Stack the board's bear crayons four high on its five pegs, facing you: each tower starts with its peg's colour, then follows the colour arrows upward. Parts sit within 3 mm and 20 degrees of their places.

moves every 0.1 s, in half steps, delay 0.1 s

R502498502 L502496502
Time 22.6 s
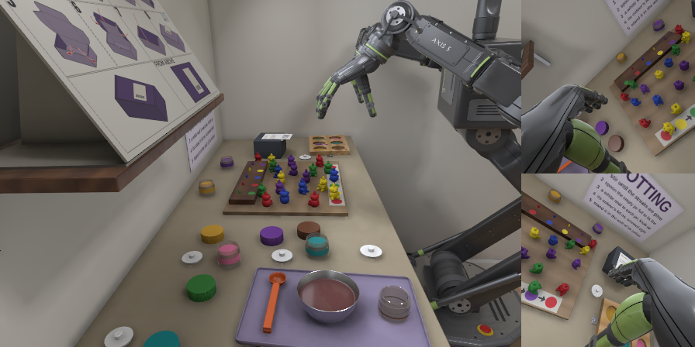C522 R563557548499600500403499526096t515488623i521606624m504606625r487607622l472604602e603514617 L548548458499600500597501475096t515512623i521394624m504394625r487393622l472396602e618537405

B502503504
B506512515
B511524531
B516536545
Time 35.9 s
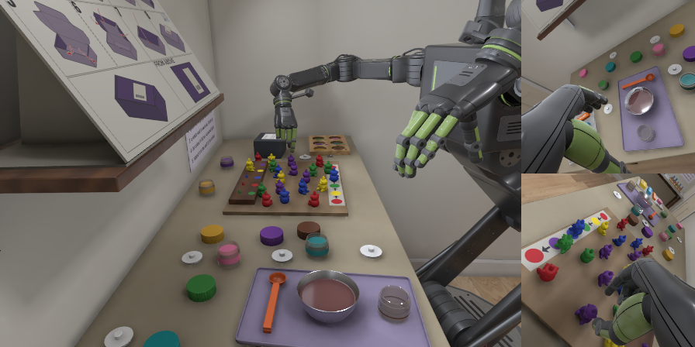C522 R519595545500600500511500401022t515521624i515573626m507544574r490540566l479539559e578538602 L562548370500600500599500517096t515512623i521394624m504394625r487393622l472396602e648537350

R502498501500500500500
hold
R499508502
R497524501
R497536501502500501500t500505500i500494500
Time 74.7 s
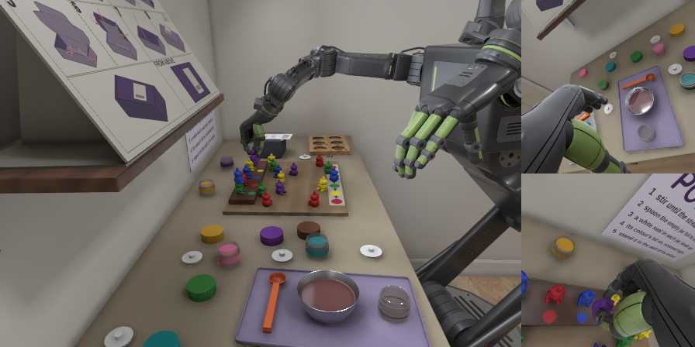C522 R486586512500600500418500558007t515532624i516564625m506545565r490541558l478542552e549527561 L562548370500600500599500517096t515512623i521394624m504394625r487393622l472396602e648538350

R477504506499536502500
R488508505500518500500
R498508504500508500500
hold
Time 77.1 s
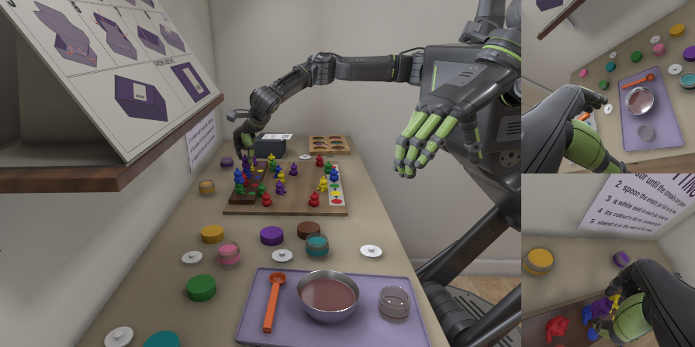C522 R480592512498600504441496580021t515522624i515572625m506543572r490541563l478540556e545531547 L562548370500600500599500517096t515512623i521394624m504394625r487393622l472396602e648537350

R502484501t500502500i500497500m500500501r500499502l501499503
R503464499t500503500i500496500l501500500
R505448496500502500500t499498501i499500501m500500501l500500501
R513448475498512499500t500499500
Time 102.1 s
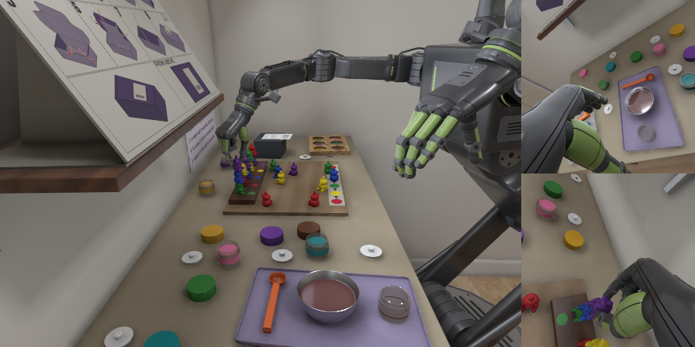C522 R476583483503600502425503434008t515531625i515564625m507544565r490542557l478541552e546530552 L562548370500600500599500517096t515512623i521394624m504394625r487393622l472396602e648537350

R502502501t499500500i500499500
R502498501t500498500i500502500
R502496501t500496500i500504500
R501494503t500490500i500509500m500500502r500500502l500500502
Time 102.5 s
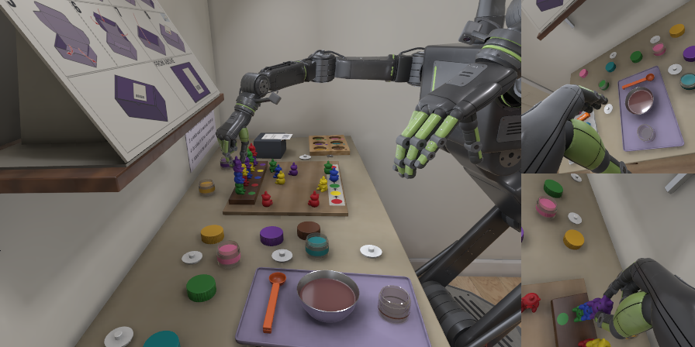C522 R476584483503600502425503434010t515529625i515565625m507544565r490542557l478541552e546530552 L562548370500600500599500517096t515512623i521394624m504394625r487393622l472396602e648537350

Ri500507500m500499506r500500503l500500503
Rt500494500i500504500m499499507r500500504l500499503
R504496502m499500506r500498506l500500503
Rm499500504r500498504l500500502
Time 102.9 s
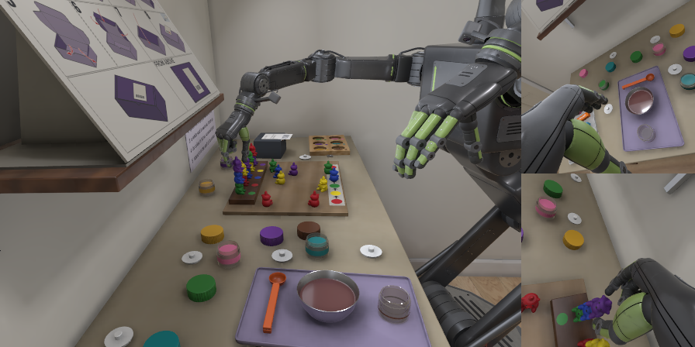C522 R476583483503600501425503434022t515521625i515573625m506543571r490542561l478540555e546530552 L562548370500600500599500517096t515512623i521394624m504394625r487393622l472396602e648537350

Rr500498503l500500502
R501498503t500501500r500500502
R501496503l500500501
R502488501r500500501l501500501
R504476502
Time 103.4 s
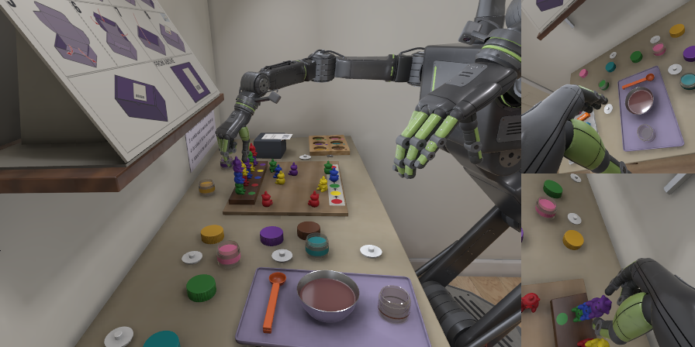C522 R476583483503600501425503434022t515521625i515573625m506543574r490540565l478540558e546530552 L562548370500600500599500517096t515512623i521394624m504394625r487393622l472396602e648537350

R509462500500498500500e501474498
R520460497500494500500l500499501e505474507
R551482485499488502500e507486524
R584512475499480502500e507496533
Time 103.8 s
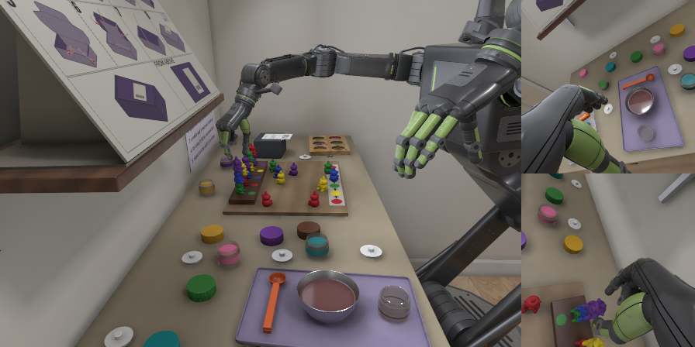C522 R478577482503600501427503432021t515522625i515573625m506543574r490540566l479540558e547526553 L562548370500600500599500517096t515512623i521394624m504394625r487393622l472396602e648537350

R607534466499474502500
R617546463499472502500
R624552460498470499500
R622550459498470499500e502516513
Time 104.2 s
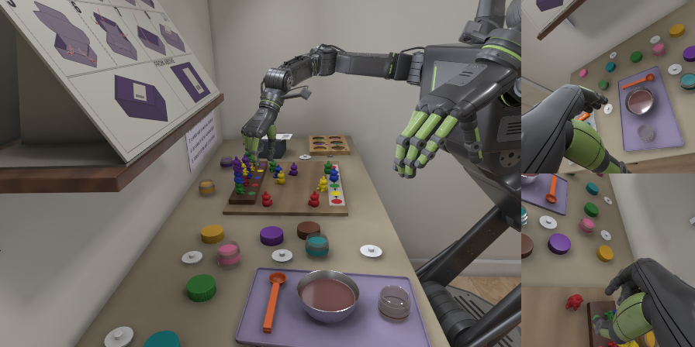C522 R499583476500600501439501421021t515522625i515573625m506543574r490540566l478539559e549526561 L562548370500600500599500517096t515512623i521394624m504394625r487393622l472396602e648537350

R618548461497472501500e500516504
R607542466497474501500e497516496
R576532477498482499500e497512494 Le496506500
R542516489498490499500
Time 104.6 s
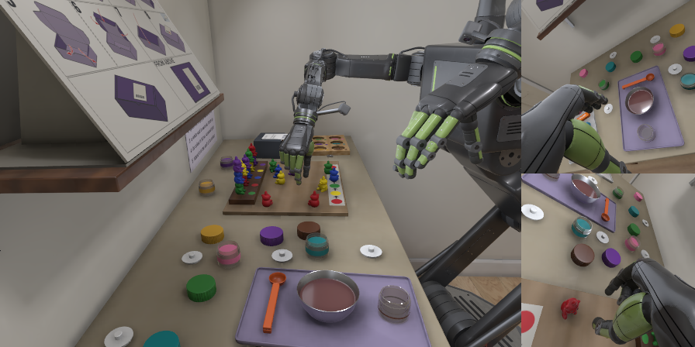C522 R523593467499600500457500410021t515522625i515573625m506543574r490540566l478539559e549530562 L562548370500600500599500517096t515512623i521394624m504394625r487393622l472396602e649536350

R518506496500494500500
hold
hold
hold
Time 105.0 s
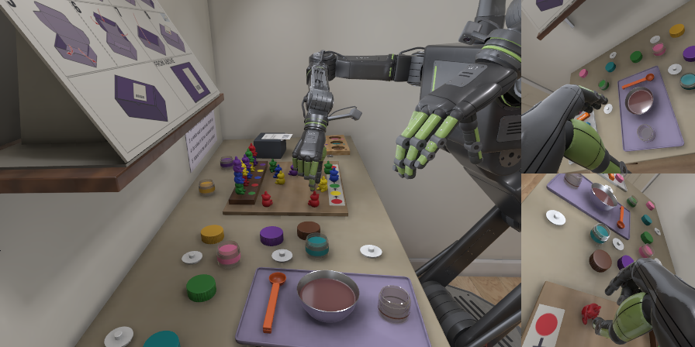C522 R529596465499600500462499408021t515522625i515573625m506543574r490540566l478539559e549531561 L562548370500600500599500517096t515512623i521394624m504394625r487393622l472396602e648537350

R501512503498502499500
R500528500t500506500i500496500
R502536501500502500500
R502534501500502500500
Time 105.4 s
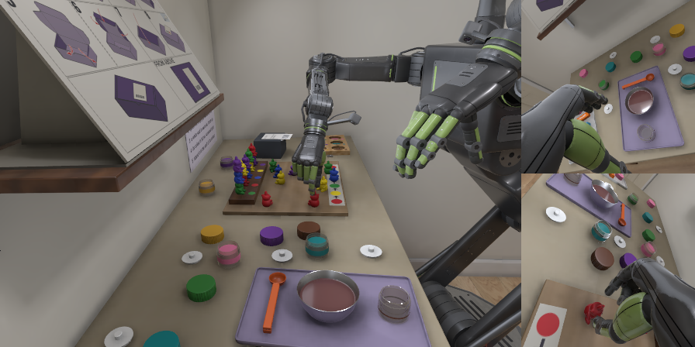C522 R528600465500600499461499408018t515524625i515571625m506543574r490540566l478539559e548533561 L562548370500600500599500517096t515512623i521394624m504394625r487393622l472396602e648537350

R501528503t500505500i500496500
R501518503t500505500i500496500
hold
Rt500505500i500496500
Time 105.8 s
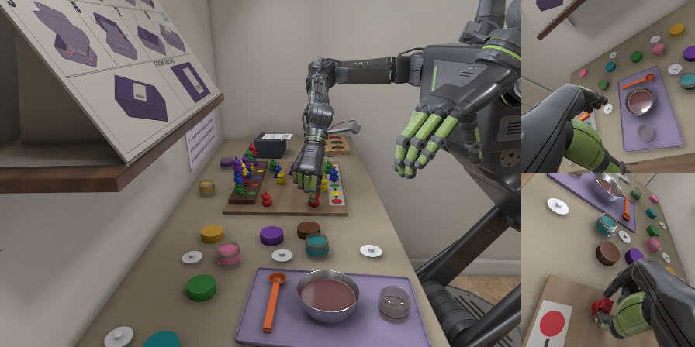C522 R528605465500600499460499408010t515530625i516567625m506543574r490540566l478539559e548537560 L562548370500600500599500517096t515512623i521394624m504394625r487393622l472396602e648537350

Rt500505500i500496500
Rt500501500i499500500
Rt500504498i500496499r500500499
Rt501507497i501493498m500500497r500500497l501500497
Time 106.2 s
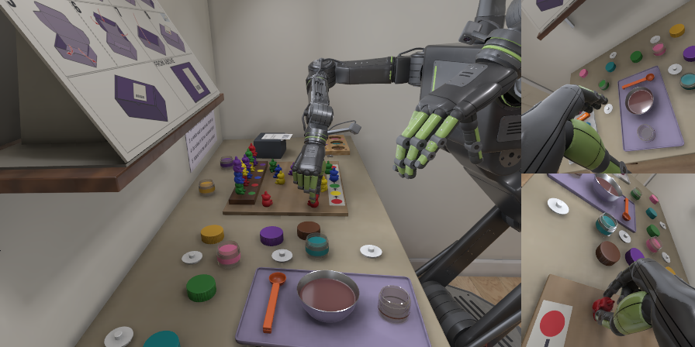C522 R528605465500600499460499408008t515532625i515567626m506543574r490540566l478539559e548537560 L562548370500600500599500517096t515512623i521394624m504394625r487393622l472396602e648537350

R501498503
R496494507500506500500i501492498m500500497r500500497
R487488516500518500500t500506499m500500497r500500497l500500498
R470476531498538499500m500500497l500500498
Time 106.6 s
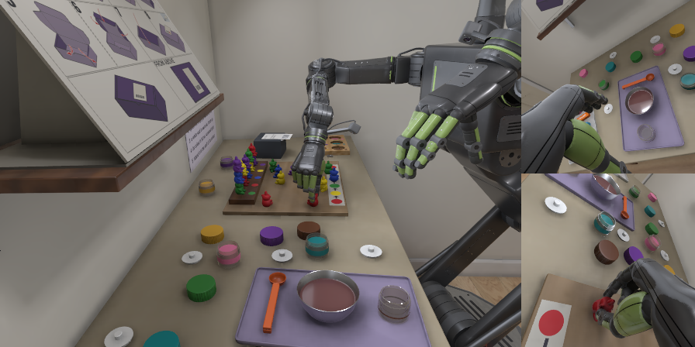C522 R527604466500600500455499411006t515533624i516565625m506543570r490540562l479539556e548537561 L562548370500600500599500517096t515512623i521394624m504394625r487393622l472396602e648537350

R454464548498556499500m500500497r500500497l500501498
R445458559500568500500m500500497l501501498e510482524
R442456562500574500500e506478514
R440454561500576500500t501507498m500501498r500501498l500501498e503478506
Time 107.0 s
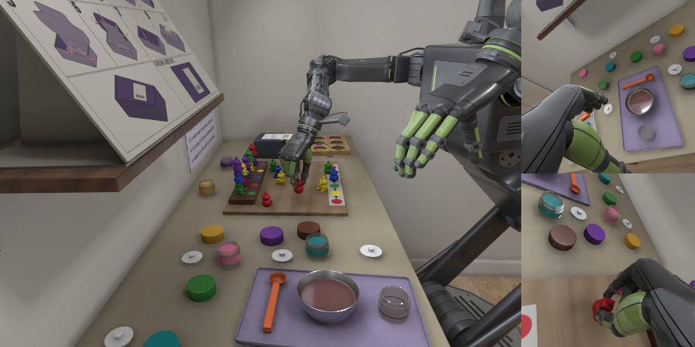C522 R517597476500600499423499436006t515533624i515565625m506543567r490540560l479540554e550535566 L562548370499600500599500517096t515512623i521394624m504394625r487393622l472396602e648537350

R437454562501578498500e500480500
R437454562499578497500e498478492
R439454563500576500500m500501499r499502499e496478486
R439454563500576500500e493478478
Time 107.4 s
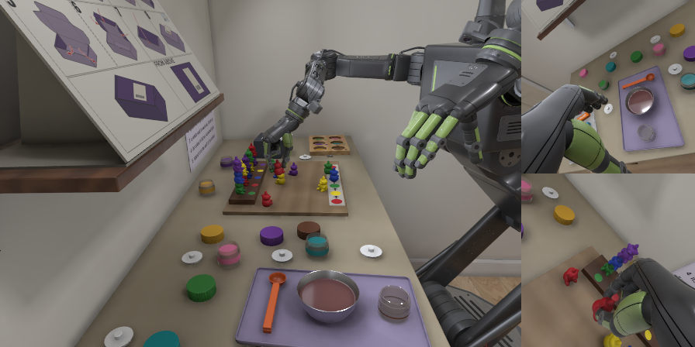C522 R504588489500600498401500488006t515533624i515565625m506544565r490541558l479541552e550530567 L562548370500600500599500517096t515512623i521394624m504394625r487393622l472396602e648536350

R439454563500576500500e492480473
R439458563500576500500e489482465
R439466563500576500500e487486457
R441478559500572500500e485494451
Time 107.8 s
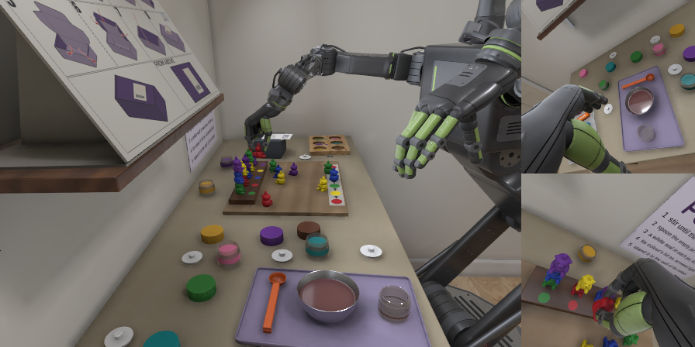C522 R490579502499600497410500543007t515533624i515565625m506545564r490542557l478541552e549526562 L562548370500600500599500517096t515512623i521394624m504394625r487393622l472396602e648537350

R448490554502566501500e487502452
R466502538502546501500e490508463
R481510522499526502500e495506479
R494508511e495506488
